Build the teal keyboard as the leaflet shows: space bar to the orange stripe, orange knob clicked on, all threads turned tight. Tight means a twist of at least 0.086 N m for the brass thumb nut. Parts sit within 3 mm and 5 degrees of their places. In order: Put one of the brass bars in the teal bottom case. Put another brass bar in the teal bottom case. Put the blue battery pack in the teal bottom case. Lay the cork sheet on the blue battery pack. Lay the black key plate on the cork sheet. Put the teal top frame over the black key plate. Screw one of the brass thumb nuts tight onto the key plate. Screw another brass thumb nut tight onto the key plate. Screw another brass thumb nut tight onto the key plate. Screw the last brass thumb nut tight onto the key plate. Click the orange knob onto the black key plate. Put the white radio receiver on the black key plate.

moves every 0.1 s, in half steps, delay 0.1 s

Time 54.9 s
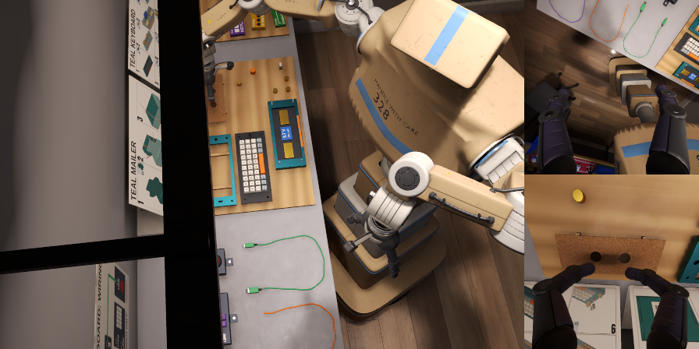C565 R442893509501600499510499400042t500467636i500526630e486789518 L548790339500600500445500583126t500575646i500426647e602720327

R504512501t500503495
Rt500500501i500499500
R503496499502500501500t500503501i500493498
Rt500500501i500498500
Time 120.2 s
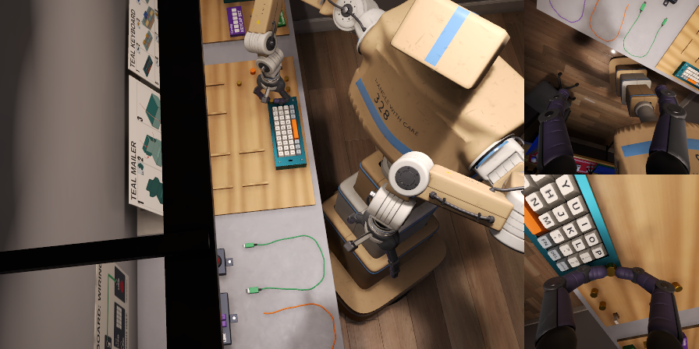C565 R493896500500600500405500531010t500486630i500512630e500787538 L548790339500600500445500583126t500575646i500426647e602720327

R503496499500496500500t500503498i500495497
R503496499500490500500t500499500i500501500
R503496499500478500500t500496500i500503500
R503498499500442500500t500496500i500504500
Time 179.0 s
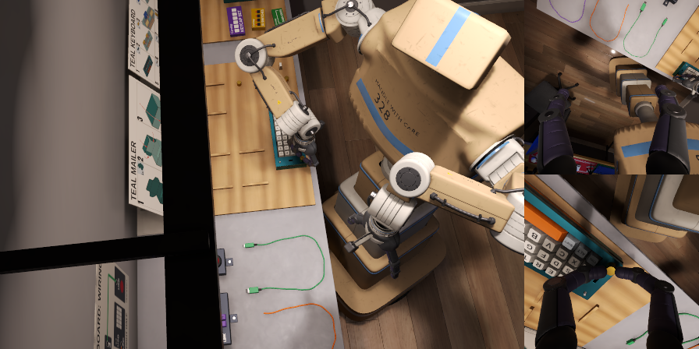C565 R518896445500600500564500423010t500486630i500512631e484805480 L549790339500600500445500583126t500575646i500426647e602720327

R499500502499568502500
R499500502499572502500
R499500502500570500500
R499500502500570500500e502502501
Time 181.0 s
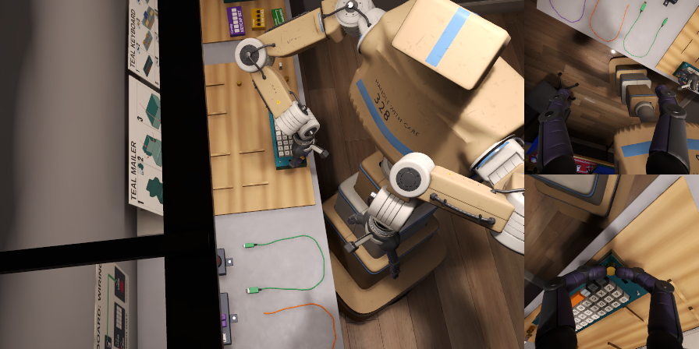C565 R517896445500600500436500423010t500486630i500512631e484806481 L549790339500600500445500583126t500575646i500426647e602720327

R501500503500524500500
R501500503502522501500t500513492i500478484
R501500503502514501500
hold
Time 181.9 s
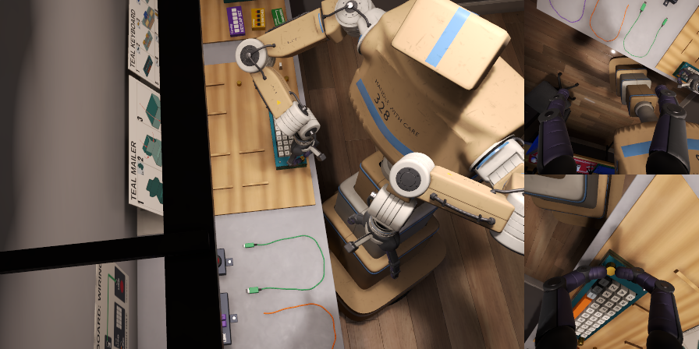C565 R517896445500600500424500435010t500486630i500512631e485806481 L549790339500600500445500583126t500575646i500426647e602720327

R501500503500442500500t500495500i500505500
R501498503500406500500e494486491
R502498501498392499500
R504498501499388497500i500502500
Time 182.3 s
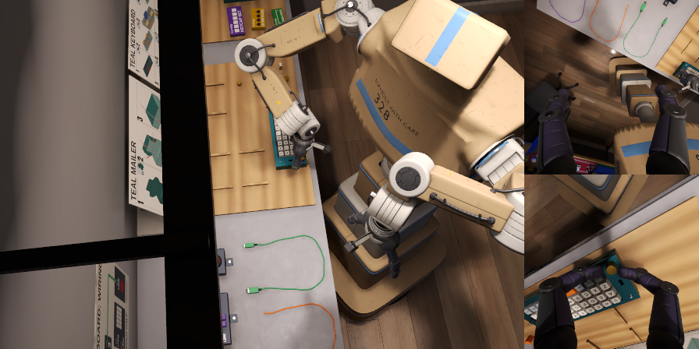C565 R517896445499600500466500406019t500481630i500517631e484805480 L549790339500600500445500583126t500575646i500426647e602720327

R504498501501388498500t500501500e496484485
R503496499500386500500
R502496501500388500500
R503498502501388498500
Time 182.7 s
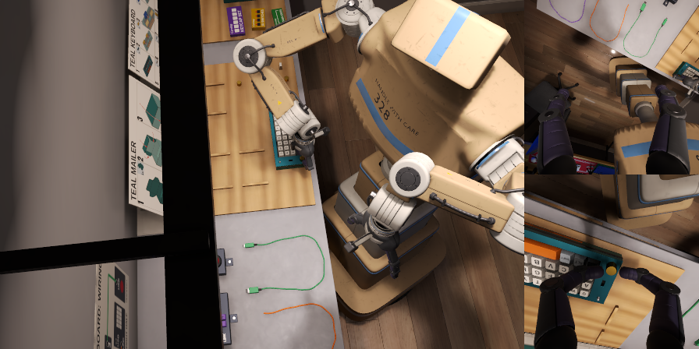C565 R518896445499600500557500418020t500482630i500518631e483802478 L549790339500600500445500583126t500575646i500426647e602720327

R502498501501390498500e496484485
R502498501500388500500
R503498502500388500500
R503498502501394498500
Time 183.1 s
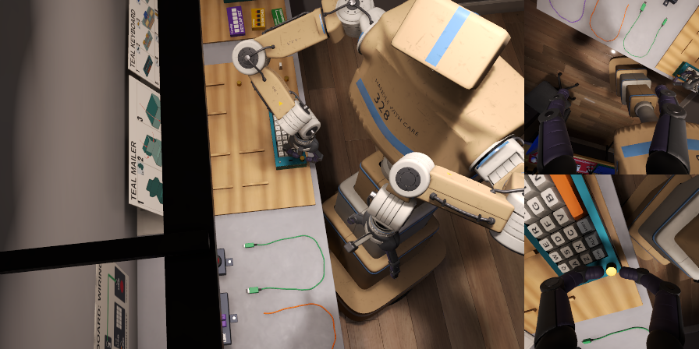C565 R518896445499600500597501477020t500482630i500518631e483799475 L549790339500600500445500583126t500575646i500426647e602720327

R502498501500434500500
R500498500500476500500
R502498501500496500500
hold
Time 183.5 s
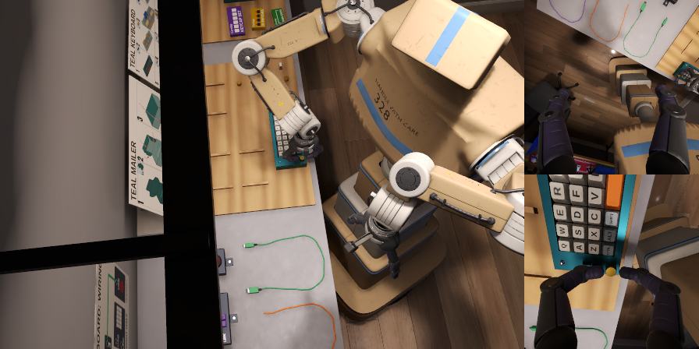C565 R518896445500600500598500517020t500482630i500518631e482798474 L549790339500600500445500583126t500575646i500426647e602720327

Rt500505500i500495500
hold
Ri500495500
Rt500498500i500495500
Rt500500499i500496498
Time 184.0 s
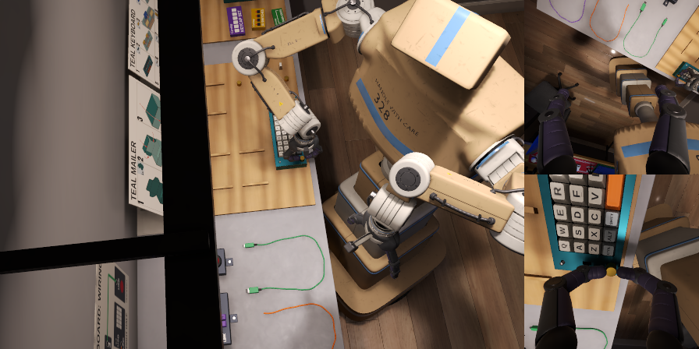C565 R518896446499600500599501517012t500485630i500514631e482798474 L549790339500600500445500583126t500575646i500426647e602720327

Rt500506496i500489493
Rt500513493i500483488
Rt500513492i500481487
Rt500514492i500480488
hold
R502496501
R502496501500502500500i500480487
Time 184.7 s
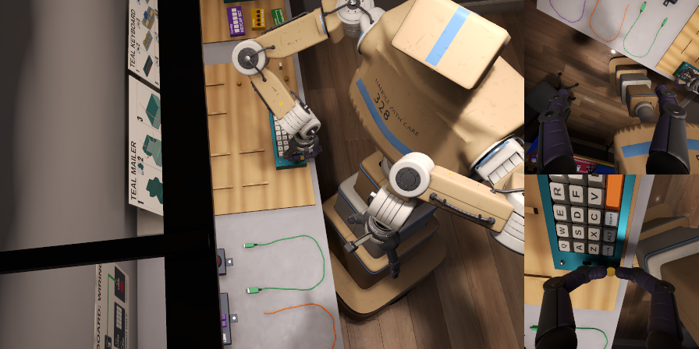C565 R518896446499600500599501517010t500486630i500512630e482798474 L549790339500600500445500583126t500575646i500426647e602720327

hold
hold
R502496501500506500500
R502496501500532500500e497496501
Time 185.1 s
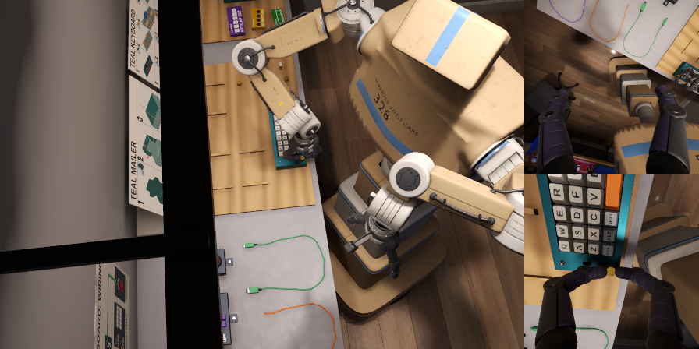C565 R518896446500600500599500516010t500486630i500512631e482798474 L549790339500600500445500583126t500575646i500426647e602720327

R502496501499558502500
R503496499499570502500
R503496499500574500500
R501496498500574500500
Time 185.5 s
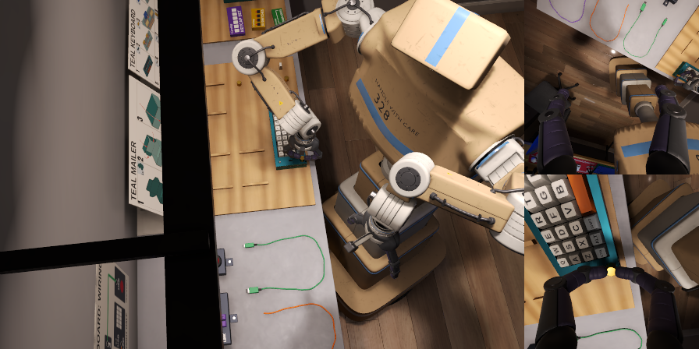C565 R518896446500600500596500473010t500486630i500512631e482799475 L549790339500600500445500583126t500575646i500426647e602720327

R500498500499574502500
R500498500499572502500
R500498500500570500500e501502503
R502498501500476500500
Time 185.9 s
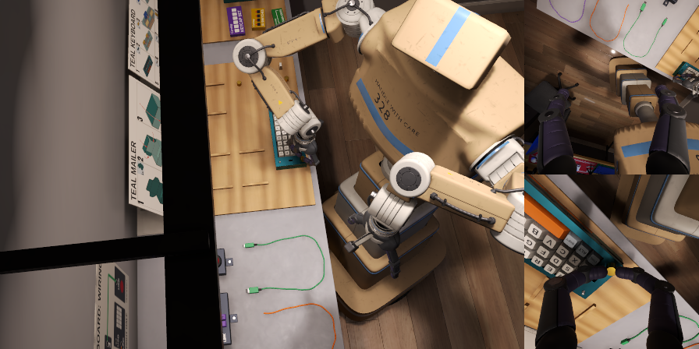C565 R518896445500600500568500427010t500486630i500513631e483801477 L549790339500600500445500583126t500575646i500426647e602720327

hold
hold
hold
hold
R502500501500510500500i500479485
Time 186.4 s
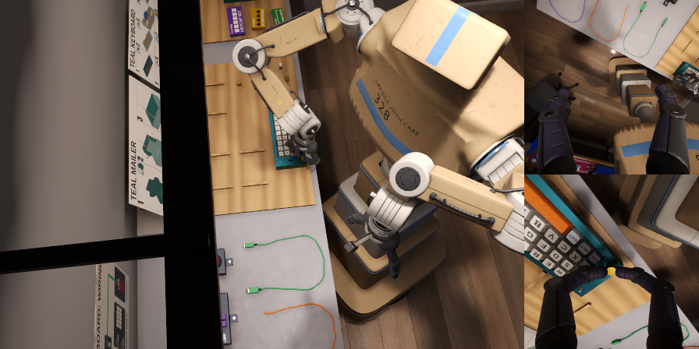C565 R518896445500600500580500439010t500486629i500513631e483800477 L549790339500600500445500583126t500575646i500426647e602720327

R502500501500522500500
R502500501500526500500
R502500501500526500500
R502500501500516500500
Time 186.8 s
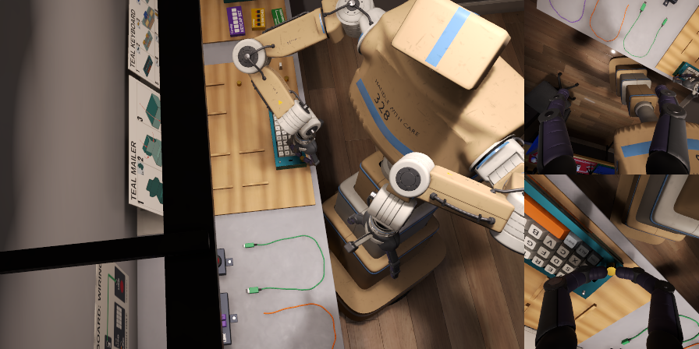C565 R518896445500600500571500430010t500486630i500513631e483801477 L549790339500600500445500583126t500575646i500426647e602720327

hold
hold
R502498501
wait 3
Rt500508496i500486492
Rt500501499i500497499
R502500501t500498500i500502500
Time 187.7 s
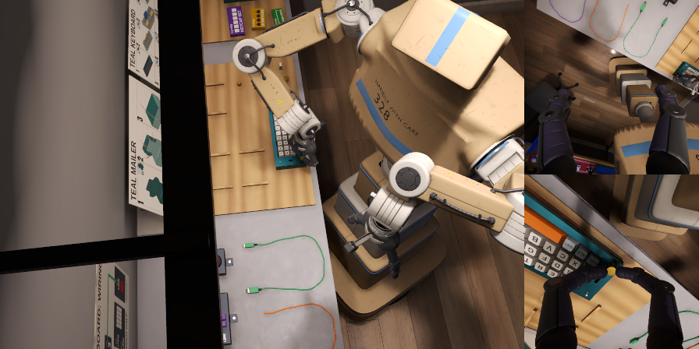C565 R518896445500600500566500425010t500486630i500513631e483801477 L549790339500600500445500583126t500575646i500426647e602720327

Rt500496500i500504500
Rt500491501i500509500
Rt500493501i500510500
Rt500496500i500506499
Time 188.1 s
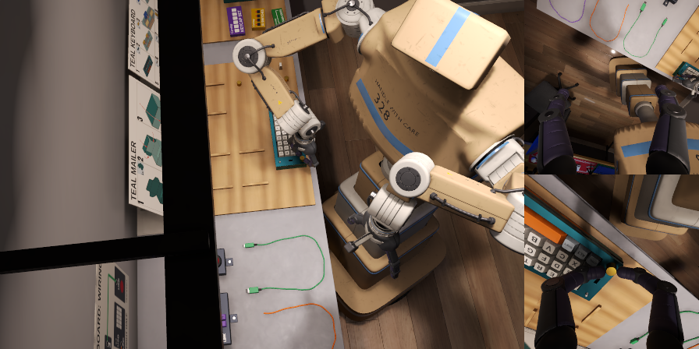C565 R518896445500600500566500425017t500482630i500516631e483801477 L549790339500600500445500583126t500575646i500426647e602720327

Ri500502500
hold
Ri500499500
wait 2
R501488503
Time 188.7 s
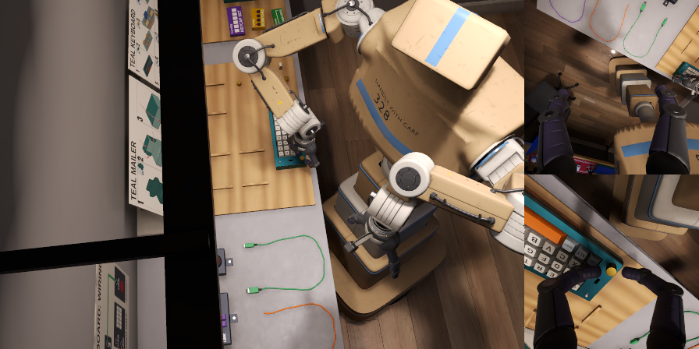C565 R518896445500600500566500425027t500478630i500521631e483801478 L549790339500600500445500583126t500575646i500426647e602720327

R499466512500494500500
R497454532500482500500
R492466568500464500500
R489484597501448498500
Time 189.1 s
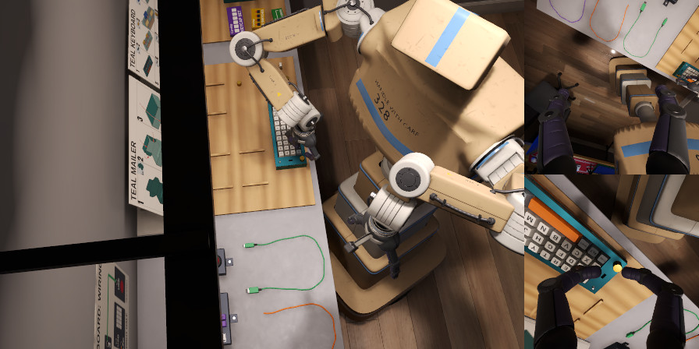C565 R517889450500600499573500432026t500478630i500521631e481798480 L549790339500600500445500583126t500575646i500426647e602720327

R486494609501442498500
R487498610500442500500
R487498610500440500500
R489498609501440498500
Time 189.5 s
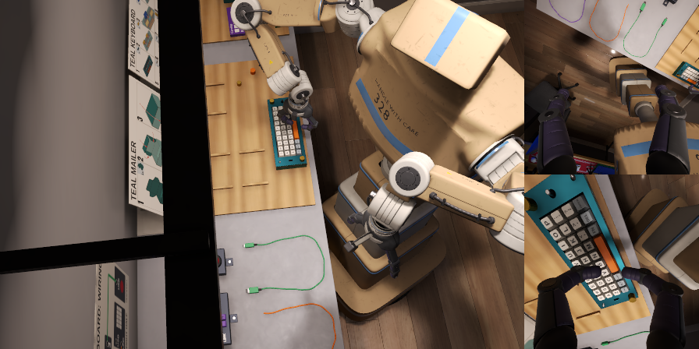C565 R513888477500600500597500474026t500478630i500521631e485792515 L548790339500600500445500583126t500575646i500426647e602720327

R487498607500438500500
R486498609500438500500
R487496610500440500500
R489496609498440499500
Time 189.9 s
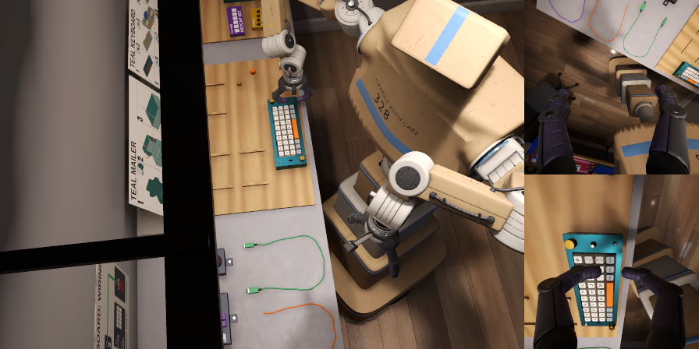C565 R510889498500600501599500513026t500478630i500521631e498784536 L549790339500600500445500583126t500575646i500426647e602720327

R488496606498438499500
R488502603499442502500e573466545 Le496500502
R490516593499448502500e545478526
R492530572500458500500e505494506
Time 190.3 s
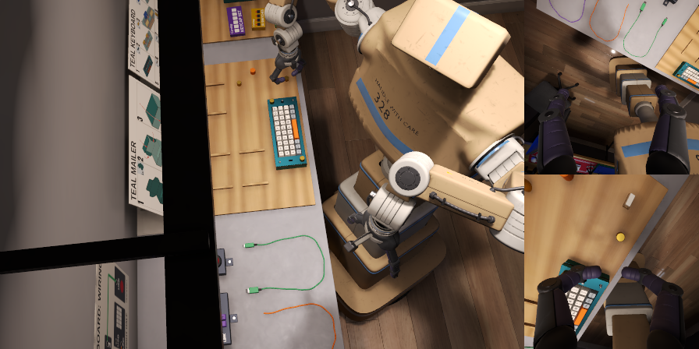C565 R507890521500600500584500554026t500478630i500521631e516774551 L549790339500600500445500583126t500575646i500426647e602720327

R496538538500476500500e475510487
R500536510e468516483
R504518501
R503502499
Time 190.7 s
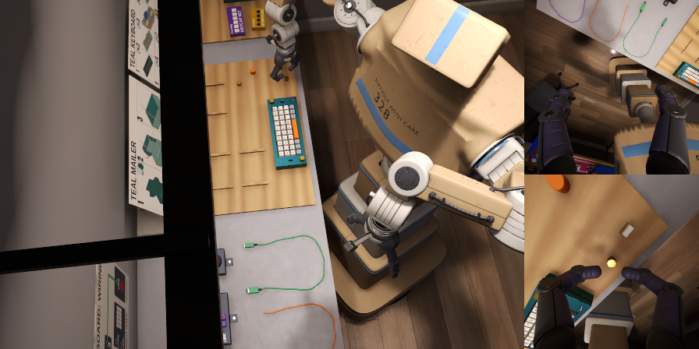C565 R506898528501600500575500566026t500478630i500521631e513775550 L548790339500600500445500583126t500575646i500426647e602720327

hold
hold
hold
hold
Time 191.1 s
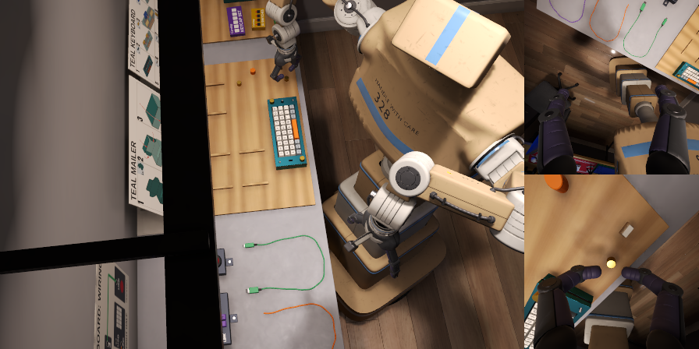C565 R506898528500600500575500566026t500478630i500521631e513776550 L549790339500600500445500583126t500575646i500426647e602720327

R502498497
hold
R504496498
hold
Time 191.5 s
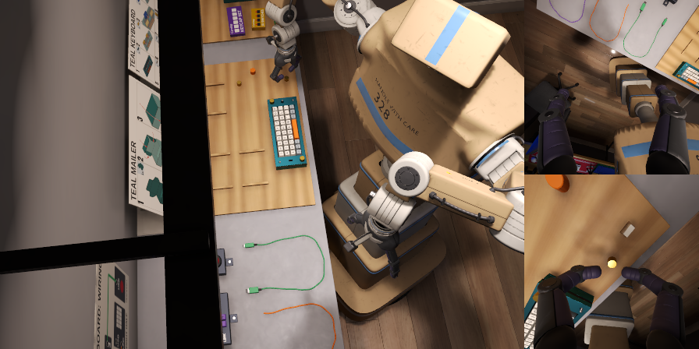C565 R506898528500600500575500566026t500478630i500521631e513776549 L548790339500600500445500583126t500575646i500426647e602720327

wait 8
R504500501
R504504501
R504506501
R504506501
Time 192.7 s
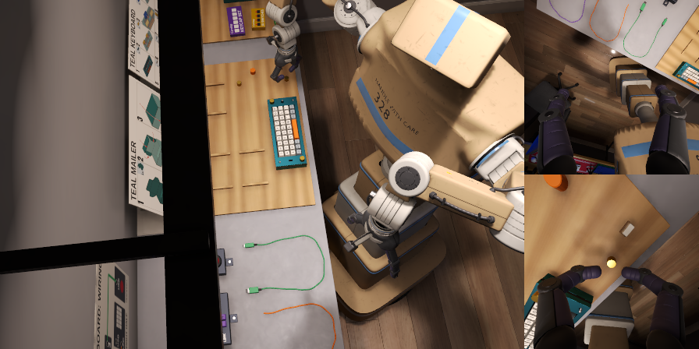C565 R506898528500600500575500566026t500478630i500521631e512776549 L549790339500600500445500583126t500575646i500426647e602720327

R504506501
R504506501
R504508501
R503508499
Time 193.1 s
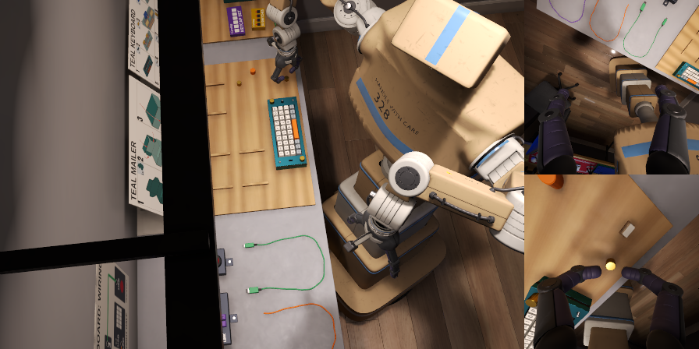C565 R507901528500600500575500566026t500478630i500521631e511778548 L548790339500600500445500583126t500575646i500426647e602720327

R501506498
R503506499
R503506499
R502508501
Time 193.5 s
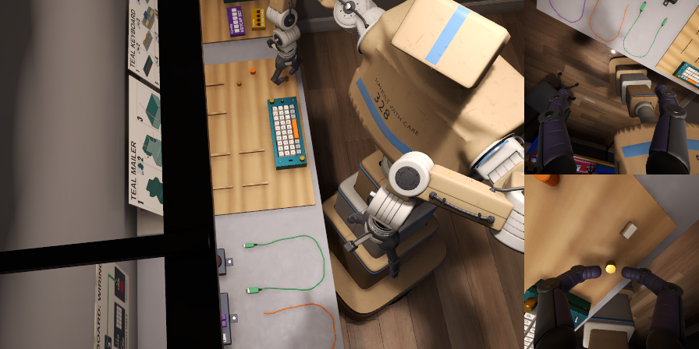C565 R507903528501600500575500566026t500478630i500521631e509779547 L548790339500600500445500583126t500575646i500426647e602720327

R502506501
hold
hold
R503496499
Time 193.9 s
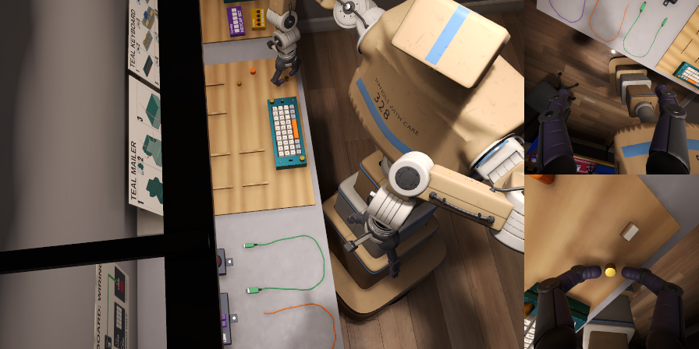C565 R507904528500600500575500566026t500478630i500521631e508780546 L548790339500600500445500583126t500575646i500426647e602720327

hold
Rt500505500i500495500
hold
Ri500495500
Rt500503500i500495500
Ri500495500
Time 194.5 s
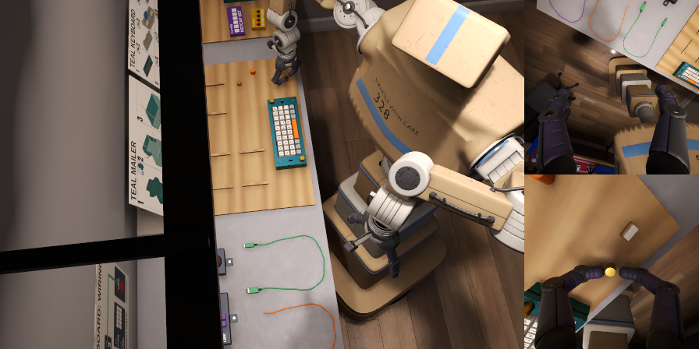C565 R507904528500600500575500566018t500483630i500517631e508780546 L548790339500600500445500583126t500575646i500426647e602720327

Rt500503500i500495500
Rt500498500i500499500
Rt500502498i500495497
Rt500505497i500490494
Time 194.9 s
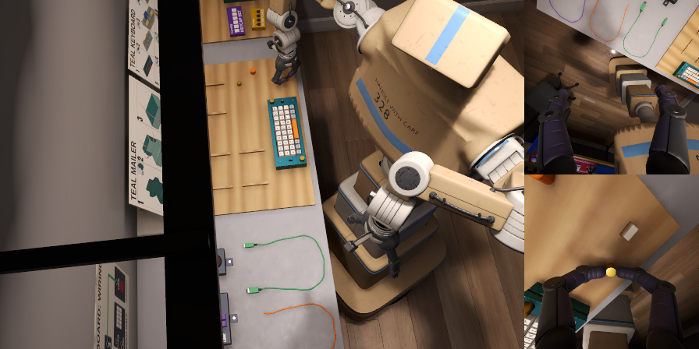C565 R507904528500600500575500566013t500484630i500514631e508780546 L549790339500600500445500583126t500575646i500426647e602720327

Rt500509495i500487492
Rt500508496
Rt500509496i500487493
hold
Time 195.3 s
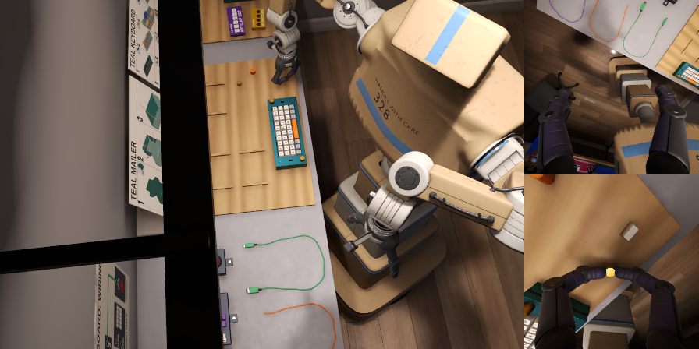C565 R507904528500600500575500566010t500485629i500512630e508780546 L548790339500600500445500583126t500575646i500426647e602720327

hold
hold
R503484499
R503470499
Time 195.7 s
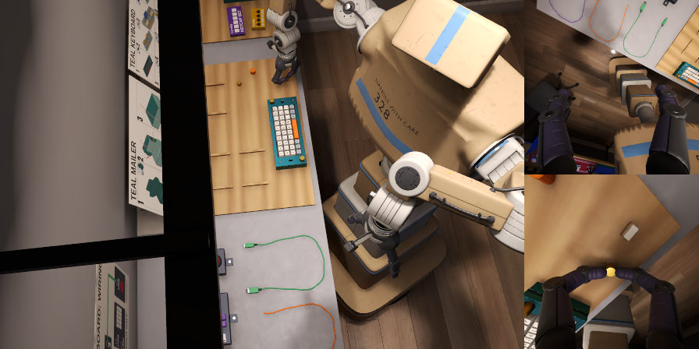C565 R507904528500600500575500566010t500485629i500512630e508780546 L548790339500600500445500583126t500575646i500426647e602720327

R503452499
R502438497500496500500
R506436487500478500500e534460518 Le498500503
R508442474500454500500
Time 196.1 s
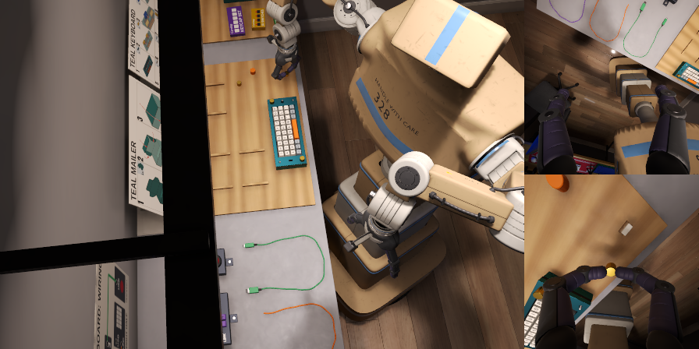C565 R507895528500600500575500567010t500486629i500512630e515774551 L549790339500600500445500583126t500575646i500426647e602720327

R512464462500432500500
R513488456500420500500
R514498451499414497500
R514498451499412497500
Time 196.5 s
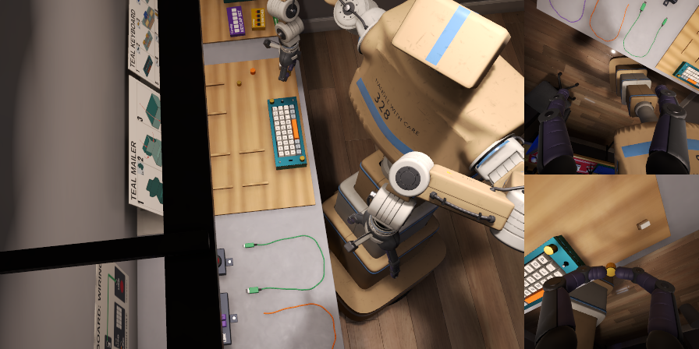C565 R508887521499600500537500593010t500486629i500512630e516771551 L549790339500600500445500583126t500575646i500426647e602720327

R516498452498414499500
R516498452500412500500
R514496454500414500500
R512498457498422499500
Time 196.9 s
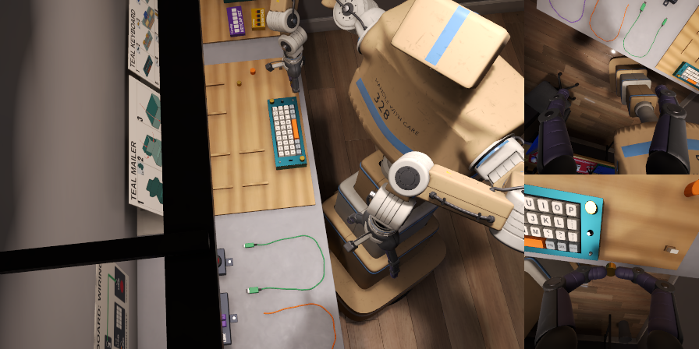C565 R511888510500600500472500596010t500486629i500512630e510776548 L548790339500600500445500583126t500575646i500426647e602720327

R510510468498444499500
R508518481500468500500
R506512492500486500500
hold
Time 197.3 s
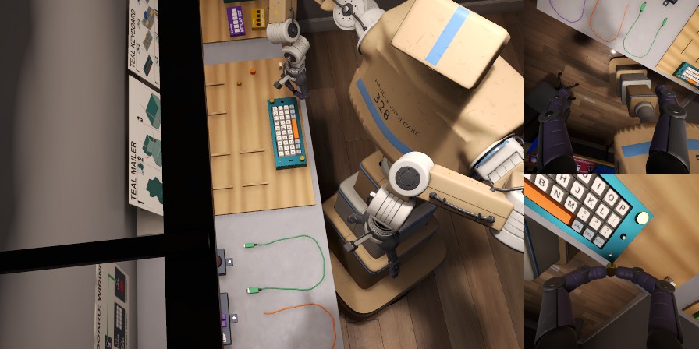C565 R513890503500600500434500575010t500486629i500512630e505781544 L548790339500600500445500583126t500575646i500426647e602720327

R503498499
R503498499500500500500
hold
hold
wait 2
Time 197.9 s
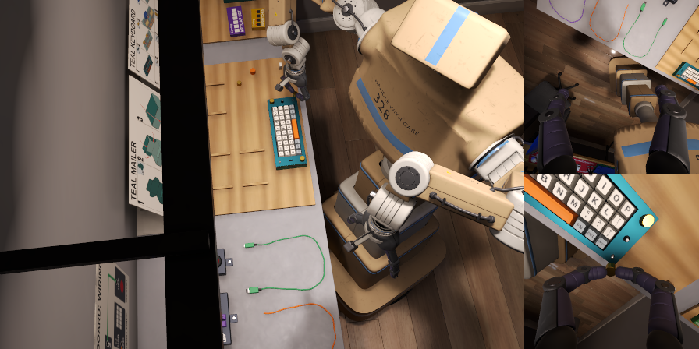C565 R513891503501600500432500573010t500486629i500512630e505782543 L548790339500600500445500583126t500575646i500426647e602720327

R500498500
R498502499
R498506496
R498508496
R499508497
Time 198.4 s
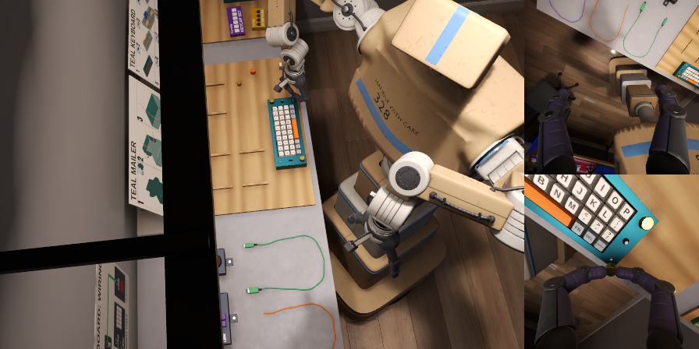C565 R512892502501600500432500574010t500486629i500512630e504783543 L548790339500600500445500583126t500575646i500426647e602720327

R498508499
R500508500
R501508498
R503506499
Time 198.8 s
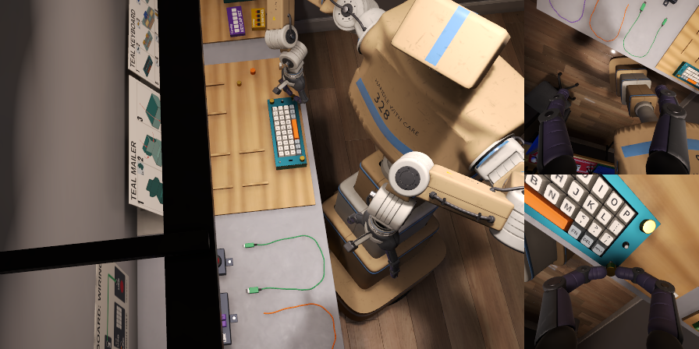C565 R511894502501600500432500574010t500486629i500512630e503784542 L548790339500600500445500583126t500575646i500426647e602720327

R503506499
R503496499
hold
hold
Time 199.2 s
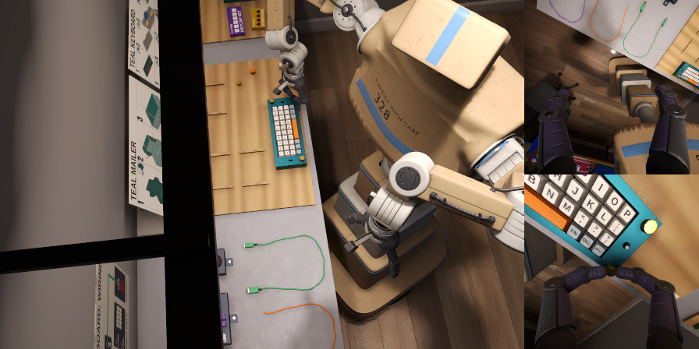C565 R511895502501600500432500574010t500486629i500512630e503785542 L548790339500600500445500583126t500575646i500426647e602720327

hold
hold
hold
R503488499
R504480501
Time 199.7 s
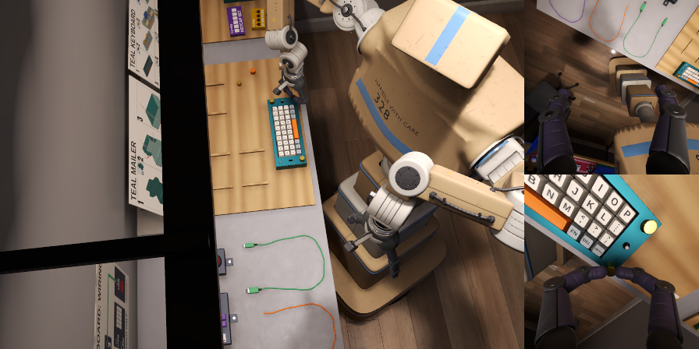C565 R511895502501600500432500574010t500486629i500512630e503785542 L549790339500600500445500583126t500575646i500426647e602720327

R506478502
R506480502
R503486502i500486491
hold
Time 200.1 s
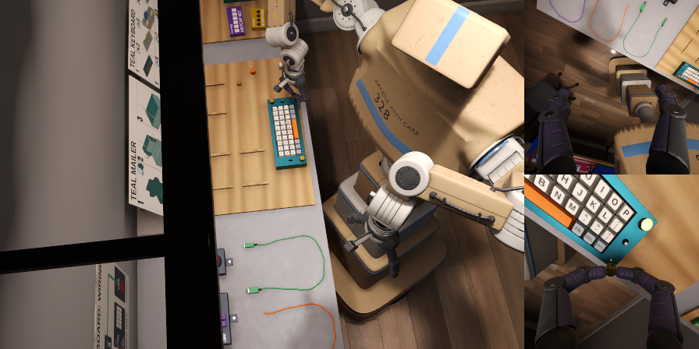C565 R512891502500600500432500573010t500486629i500512630e504782543 L549790339500600500445500583126t500575646i500426647e602720327

hold
R503498499
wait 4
R503500499
R501504498
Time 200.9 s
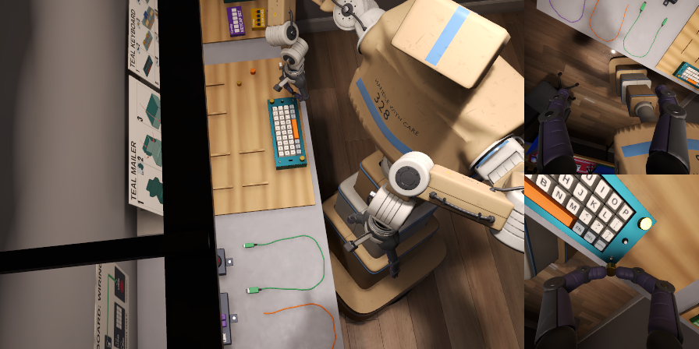C565 R512891502501600500432500573010t500486629i500512630e505782543 L548790339500600500445500583126t500575646i500426647e602720327

R501506498
R501508498
R501508498
R501508498
